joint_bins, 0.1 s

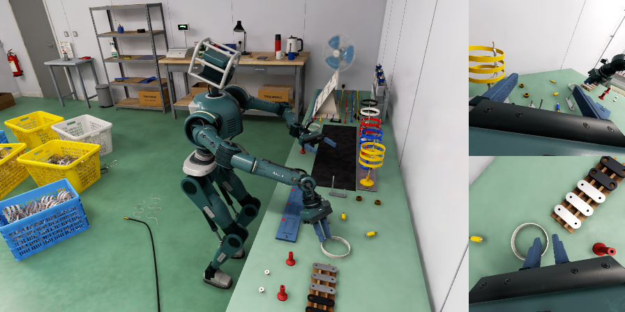R joints 98 50 -121 63 80 -52 57, 632 -487 80, 40 -29 -87, -57 -82 1, 22. L joints 68 33 -82 104 -8 -30 81, 579 -31 212, 76 -65 -9, -65 -76 1, 110. Torso joints 361. Base. Camera 651 -1379 887, -32 82 -47, 94 34 -6

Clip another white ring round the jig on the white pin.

124 126 129 125 128 131 128 52 128 128 128 128 128 128 128 255 128 128 128 128
